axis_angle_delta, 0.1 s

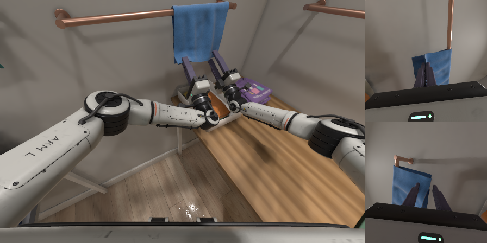R 759 -144 1027, 80 39 45, 42 18 -89, 44. L 653 -9 1055, 86 31 41, -38 -16 91, 3. Base. Head 0 50. Camera 147 0 1279, 64 0 -77, 0 -100 0

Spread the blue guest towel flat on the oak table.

right position: 0.8 0.4 0.7; rotation: -0.11 0.71 -0.70 0.2
left gripper: 0.1
